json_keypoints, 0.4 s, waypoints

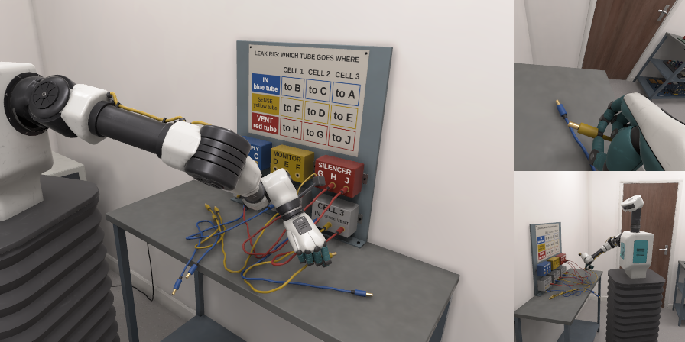R 229 -684 81, 19 -25 -95, -80 -59 0, 0, tips 18 35 106, 20 55 108, 6 45 63, -10 43 56, -22 42 51. Base. Camera -594 -757 636, 90 26 -36, 29 -96 1
{"arm": {"points": [206.7, -653.5, 195.5, 237.2, -677.6, 81.5, 221.1, -689.5, 81.5], "thumb": [17.7, 35.4, 106.3], "index": [19.6, 55.0, 107.9], "middle": [6.1, 45.1, 63.2], "ring": [-9.9, 43.0, 55.8], "little": [-21.8, 41.6, 50.9]}, "base": [0.0, 0.0, 0.000]}

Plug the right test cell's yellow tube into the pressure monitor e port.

{"arm": {"points": [205.9, -655.1, 195.1, 236.5, -679.0, 81.1, 220.4, -690.9, 81.1], "thumb": [18.2, 40.0, 104.1], "index": [20.1, 50.7, 105.7], "ring": [-10.2, 42.5, 55.8], "little": [-21.4, 41.6, 50.8]}, "base": [47.1, 96.1, -0.075]}
